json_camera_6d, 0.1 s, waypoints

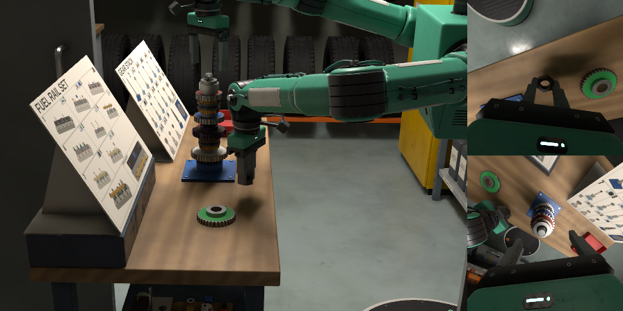R -64 -240 1597, 0 93 36, -69 -26 68, 98. L 31 53 1535, 0 93 36, -51 31 -80, 31. Camera 1540, 1 -93 -36
{"right": {"position": [-0.064, -0.240, 1.597], "rotation": [-0.728, 0.253, -0.637, -0.686, -0.263, 0.679], "gripper": 0.098}, "left": {"position": [0.031, 0.053, 1.535], "rotation": [0.861, 0.186, -0.474, -0.509, 0.308, -0.804], "gripper": 0.031}}

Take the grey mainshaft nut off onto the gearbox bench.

{"right": {"position": [-0.065, -0.236, 1.593], "rotation": [-0.725, 0.247, -0.642, -0.688, -0.265, 0.675], "gripper": 0.098}, "left": {"position": [0.031, 0.057, 1.537], "rotation": [0.861, 0.186, -0.474, -0.509, 0.306, -0.804], "gripper": 0.000}}
